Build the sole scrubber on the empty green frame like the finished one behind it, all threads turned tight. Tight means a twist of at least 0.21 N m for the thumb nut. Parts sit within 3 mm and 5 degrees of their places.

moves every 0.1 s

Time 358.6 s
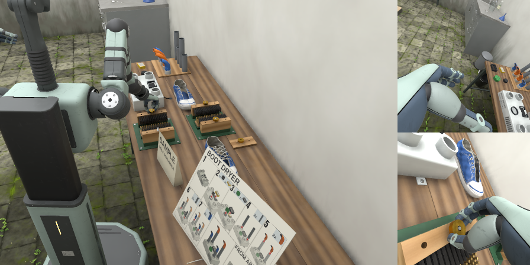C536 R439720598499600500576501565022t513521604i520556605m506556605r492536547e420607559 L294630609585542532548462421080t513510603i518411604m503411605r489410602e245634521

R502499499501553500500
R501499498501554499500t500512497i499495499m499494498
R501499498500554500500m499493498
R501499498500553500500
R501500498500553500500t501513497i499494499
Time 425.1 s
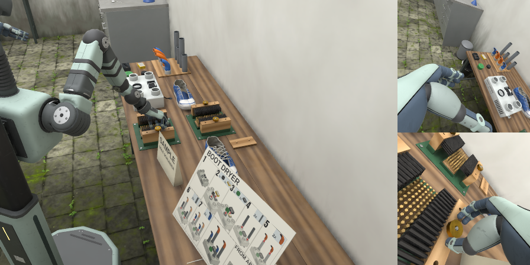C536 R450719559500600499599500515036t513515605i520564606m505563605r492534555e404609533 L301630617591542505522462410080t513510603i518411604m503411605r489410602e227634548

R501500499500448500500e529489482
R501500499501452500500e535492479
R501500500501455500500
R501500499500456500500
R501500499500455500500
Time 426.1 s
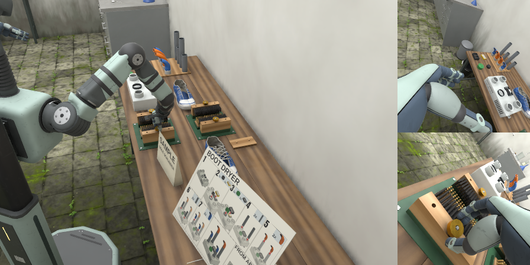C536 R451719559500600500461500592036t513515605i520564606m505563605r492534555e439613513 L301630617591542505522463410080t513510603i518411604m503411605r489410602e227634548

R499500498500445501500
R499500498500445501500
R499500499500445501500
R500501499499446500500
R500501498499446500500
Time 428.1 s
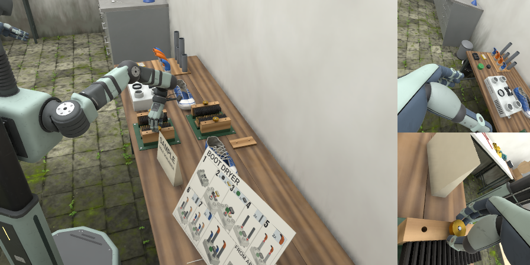C536 R451720559500600500461500408027t513519605i520558606m505558605r492534555e429640537 L301630617591542505522462410080t513510603i518411604m503411605r489410602e227634548

R500500498501501500500t500505500i500494500m500495500
Rt500499500i500494500m499500500
R500499499500502500500t500508498i500497499m500497499
R500500499500504500500t502521494i499491497m500491497r500500498
R500500499500510500500t503531488i498487494m500487494
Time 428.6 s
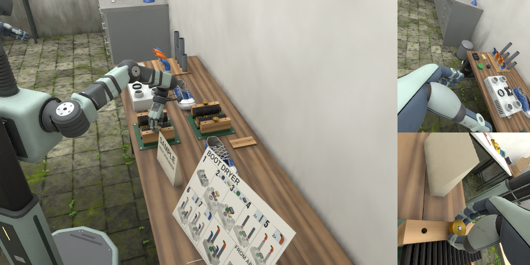C536 R451720559500600500456500410022t513521604i520555606m505556605r492534554e430639537 L301630617591542505522462410080t513510603i518411604m503411605r489410602e227634548

R500499498500516500500t502524492i498488496m499489496r500500498
R500499498501526500500t502524492i498488496m499488495r500500498
R499499498501536500500r500500498
R499499499500545500500r500500498
R500499499500549500500r500500498
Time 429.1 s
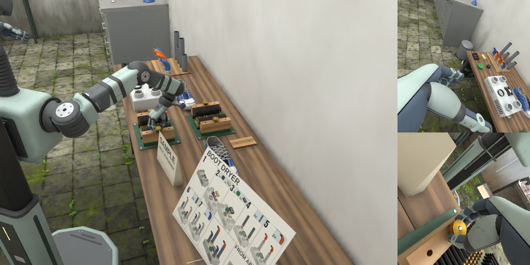C536 R451720559500600500411500454021t512522604i521555605m505556605r492534551e440636527 L301630617591542505522463410080t513510603i518411604m503411605r489410602e227634548

R500499499500551499500r500500498
R500499499500551499500t503525491i498487496m500487495r500500498
R500499500501552500500t503523491i498488496m500488495r500500498
R500500500501552500500t504525491i497487496m500487495r500501498
R500500500501551499500t503523491i497488496m499488495
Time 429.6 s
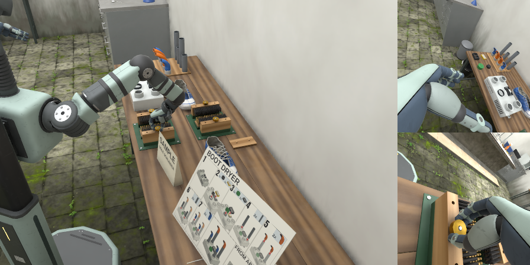C536 R450720559500600500408500538021t513522604i521555605m506556605r492535548e446624513 L301630617591542505522463410080t513510603i518411604m503411605r489410602e227634548

R500499500500551499500t503523492
R501500500500552499500r499501499
R501500500501552499500
R501500499501552499500
R501500499500551499500t503527490i498486495m500487495e491485496
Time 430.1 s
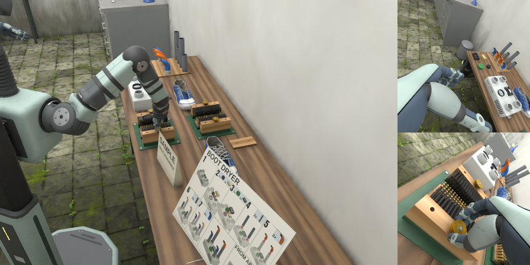C536 R450720559500600500479500598021t513522604i520555605m505556605r491536547e444613504 L301630617591542505522462410080t513510603i518411604m503411605r489410602e227634548

R502500499500551499500t502523492i498487496m500488496e482485511
R502500499500550499500
R502499499500546499500t503526490i498486495m500487495
R502499499501544499500t503529488i497484494m500485494
R502500499501543499500
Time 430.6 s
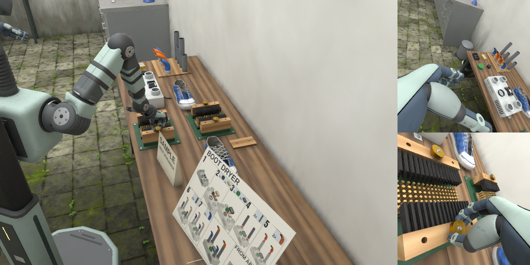C536 R450720560500600500569500573021t514522604i520555605m506556605r491536547e430606516 L301630617591542505522462410080t513510603i518411604m503411605r489410602e227634548

R502499498500543500500t502523492i498488496m499488496
R502499498500544500500
R502499498501548499500m499488495
R502499498501551499500
R502499498500553499500
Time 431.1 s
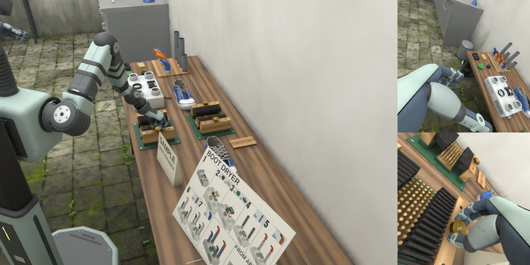C536 R450720560500600500600500494021t514522604i521555605m505556605r491536547e413611532 L301630617591542505522462410080t513510603i518411604m503411605r489410602e227634548

R501499497500552500500t502525491i498487496m500488495
R501499497501552500500
R501499497501552500500t502524491i498488496m500489495
R500499497500553500500
R500499497500552500500t502525491i497488496m500488495
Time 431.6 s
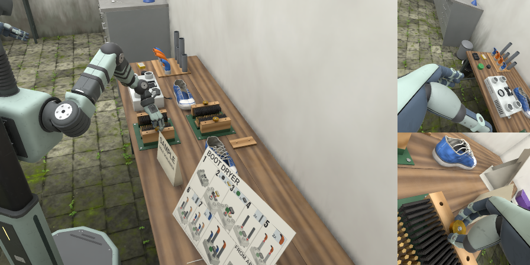C536 R451720559500600500551500414021t513522604i521554605m505556605r491536547e415623539 L301630617591542505522462410080t513510603i518411604m503411605r489410602e227634548

R500499497500552500500
R499499498500550500500t503529488i497486495m499486494
R499499498500545500500t503526490i498488496m499488495
R499499498500539500500t504524491i498489496
R499499498500529500500t504527490i498487496m500487495
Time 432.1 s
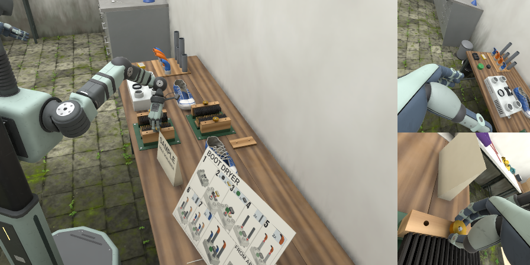C536 R451720559501600500470500404021t512522604i520554605m505556605r491536547e421638542 L301630617591542505522463410080t513510603i518411604m503411605r489410602e227634548

R499499498501519501500t504524491i498488496m500488495
R499499499501509501500
R499499499500503500500t504525491m499487495
Rt503524491m499488495
Rt504527489i497487495m499486494
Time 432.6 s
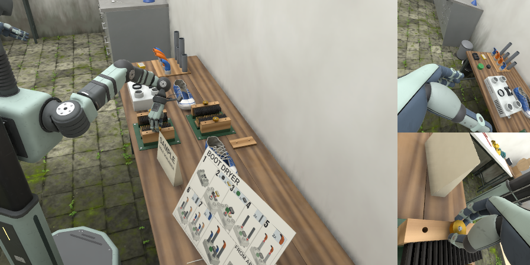C536 R451720559500600500458500409021t513522604i521554605m505556605r491536547e423641541 L301630617591542505522462410080t513510603i518411604m503411605r489410602e227634548

Rt504531487i497484494m500484493
R499499498500505500500t505532486i497483494
R499499499500511500500
R499499499501516500500e509504496
R499499499501519500500e514499492
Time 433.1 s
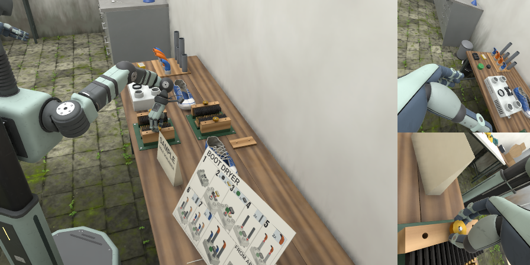C536 R451720559501600500443500418020t511523604i521553605m507557605r491536547e425642540 L301630617591542505522462410080t513510603i518411604m503411605r489410602e227634548

R499499499501520500500
R498499499500520500500t508532485i496485494m497482492e515501491
R498499500500520500500
R498499500501518501500e515502490
R498499501501515501500
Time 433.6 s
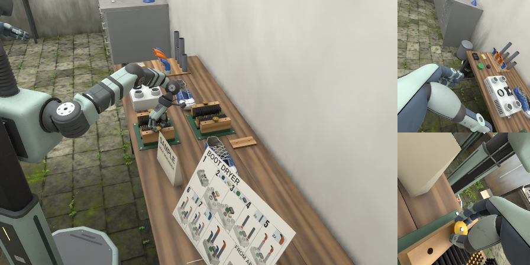C536 R451720559500600500420500440019t511523604i520552605m504557605r491536547e434642534 L301630617591542505522463410080t513510603i518411604m503411605r489410602e227634548

R497499501500511500500e510500493
R497499501500506500500
hold
Rt510532485
R497498502
hold
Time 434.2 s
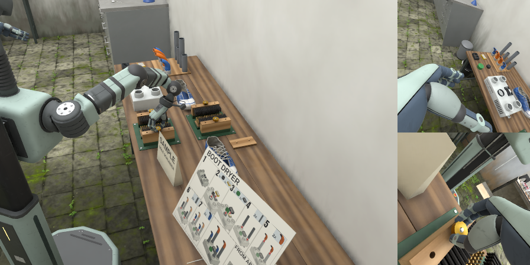C536 R451720558500600499414500448019t510523604i520552605m504557605r491536547e436642532 L301630617591542505522463410080t513510603i518411604m503411605r489410602e227634548

R499499499500500500500
hold
hold
hold
R499499499500500500500
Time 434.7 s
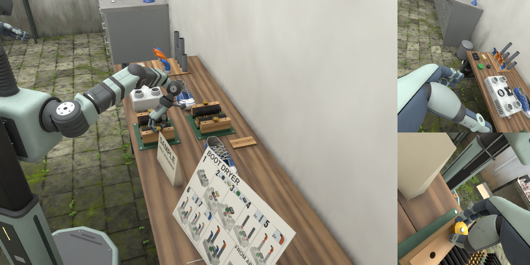C536 R451720558500600499415499448019t511523604i519552605m504557605r491536547e436641532 L301630617591542505522463410080t513510603i518411604m503411605r489410602e227634548

hold
R499499499
hold
R499499498500500500500
Rt510532485m501481491
hold
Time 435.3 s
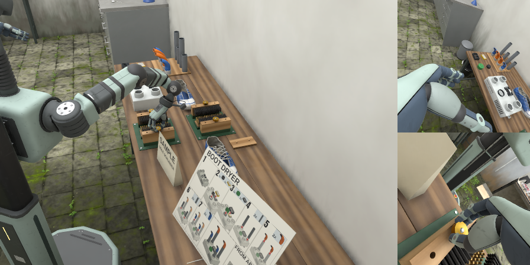C536 R451720558500600498415499447019t512523604i519552605m505557605r491536547e436641533 L301630617591542505522462410080t513510603i518411604m503411605r489410602e227634548

hold
hold
R499499500501501500500t505519494i499493497m499489496
R497498502502501500500t500502500i500499500m500499500
R497498502502499500500t500499500i499500500m500501500
R498498502501496500500i499500500
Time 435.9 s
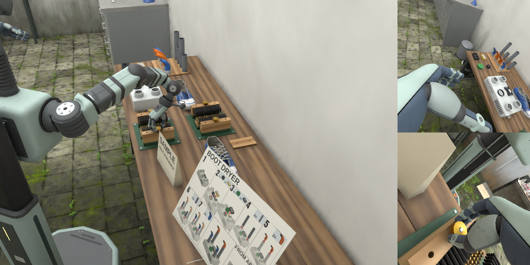C536 R451720558500600500415500447023t512521605i520554605m506558606r491536547e436641532 L301630617591542505522463410080t513510603i518411604m503411605r489410602e227634548

R498499501500492500500t500500499i499500499
R498499501500487500500i500500499m500501500
R499499500501476501500t499496500i500503500m500504500
R499499500501466501500t500492500i500508500m500507500r500499504
R499499499500464500500t500493500i500509500m500505500
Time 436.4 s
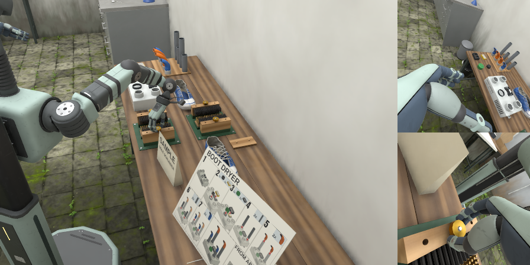C536 R451720559500600500439500421031t512517604i520558605m506562606r491536548e429638537 L301630617591542505522462410080t513510603i518411604m503411605r489410602e227634548

R500500499500466500500t500497500i500506500m500502500r501499504
R500500498500468500500i500502500m500499500r501499504
R501500498500471500500t500501500i500499500r500499504
R501500498500481500500t500501500r500499504
hold
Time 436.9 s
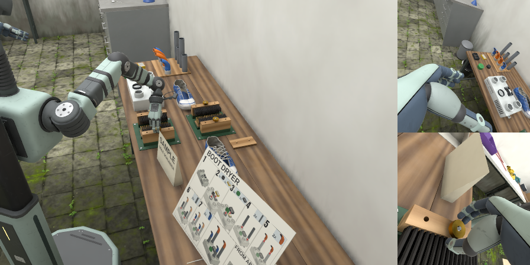C536 R450720559500600500488500401037t513514604i520564605m506564606r491534554e419633541 L301630617591542505522462410080t513510603i518411604m503411605r489410602e227634548

hold
hold
Rt500503500i500497500m500496499
Rt500505500i500495500m500494500
R500500499500501500500
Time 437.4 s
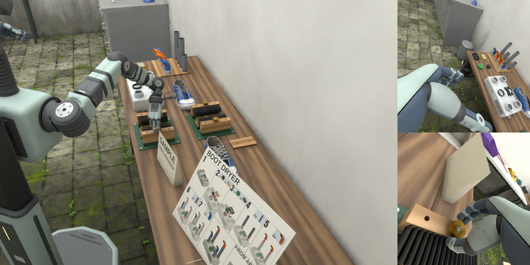C536 R451720559500600500489500401032t513517604i520561605m506560605r492534556e419633541 L301630617591542505522462410080t513510603i518411604m503411605r489410602e227634548

Rt500504500i500495500m500495500
R500500499500501500500t500504500i500495500m500494500
R500499498500502500500i500495500m500499500
R500500499500503500500t500504499i500498499m499497498
R501500499501506500500t501517495i499492497m499491496r500500498
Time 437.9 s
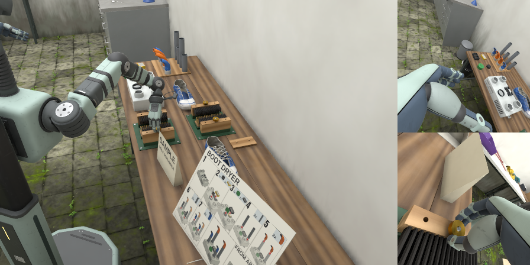C536 R450720559500600500486500401025t513519605i520556606m506557606r492534556e419633541 L301630617591542505522462410080t513510603i518411604m503411605r489410602e227634548

R501500499501512500500t503528489i498487495m499485493
R500499499500517500500t504531487i498485495m499483493r500500497
R500499499500519500500i498485495
R499499499500520500500m499482492r500500498
R499499498500520500500t508529488i497485495r500500498
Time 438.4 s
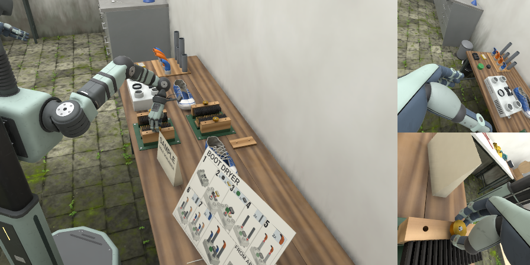C536 R451720559500600500457500410020t508523603i521555605m504556605r492534552e424637540 L301630617591542505522462410080t513510603i518411604m503411605r489410602e227634548

R499499498500519500500t510529488r500500498
R500499498500517500500
R500499499501515500500t511530487m501485493r500500498
R500499499501513500500
R500499499500511500500t513530487i497485494r500501498
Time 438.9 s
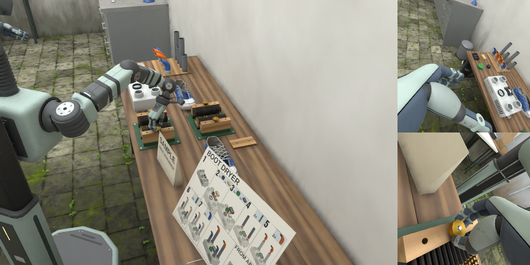C536 R450720559500600500433500426019t506524603i521554605m504555605r492534549e430639537 L301630617591542505522463410080t513510603i518411604m503411605r489410602e227634548

R501499499500510500500
R501499499500509500500t516530487
R501499499501508500500
R501499499501507500500t518530487r500501499
hold
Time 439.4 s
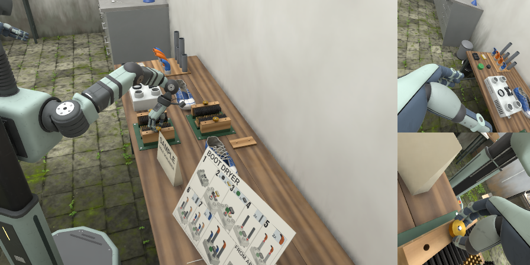C536 R450720559499600500423500436018t505524603i521554604m505555605r492535548e433641535 L301630617591542505522462410080t513510603i518411604m503411605r489410602e227634548

hold
R501498499500501499500t514523492i497488496m500488495
Rt506508499i499496499m500496499
R501498498t500499500i500501500m499500500
R501497498m499500500
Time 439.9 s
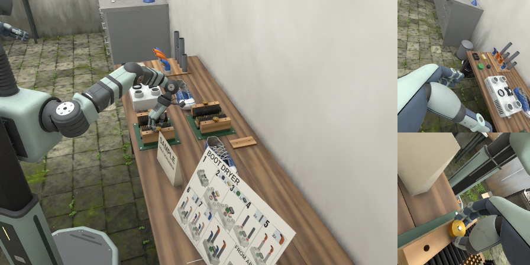C536 R450720559500600500422500437021t504523603i522555605m505557605r492536547e433641535 L301630617591542505522462410080t513510603i518411604m503411605r489410602e227634548

Rt501499500i500501500m500500499
R500498499m500500499
Rt501498500i500502500m500502500
Rt503493500i499507500m500506500r500499503
R500499498t506490501i499511500m501509500r500499504
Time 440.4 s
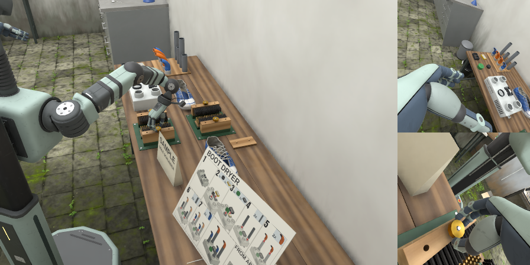C536 R451719559500600500422500437028t505519603i522558605m504560605r492535548e433640535 L301630617591542505522462410080t513510603i518411604m503411605r489410602e227634548

Rt506493501i498508500m501506500r500498505
Rt505497501i499503500m501502500r500499505
R500498498i499500500
R500489498t502496500i500503500m500503500r500500503
R499478499t501493500i500507500m500507500
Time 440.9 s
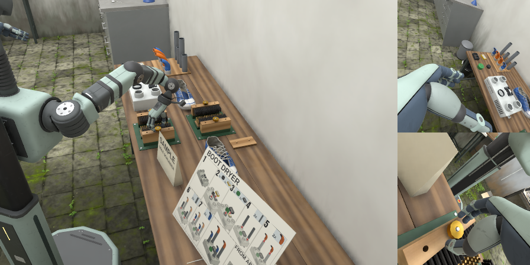C536 R451718559500600500422500437041t512513604i520566605m505566605r492534554e433639534 L301630617591542505522462410080t513510603i518411604m503411605r489410602e227634548

R499475499500496499500t501490500i500510500m500510500
R498477498501490499500t500489500i500511500m500512500
R496479498501481497500t500491500i500509500m500509500
R495479497500473495500
R493480497500469494500
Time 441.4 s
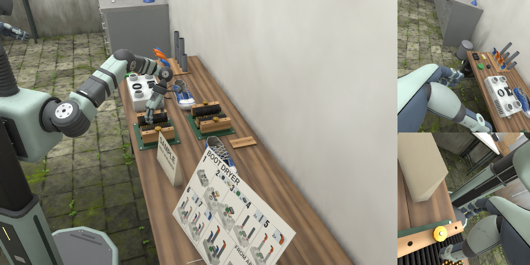C536 R449705559505600501441504419069t512499604i520580605m505580605r492534556e425626535 L301630617591542505522463410080t513510603i518411604m503411605r489410602e227634548

R492480496499467494500
R491481496498467494500
R490481495498467494500
R489482495497468494500
R489482495497470494500e467476493
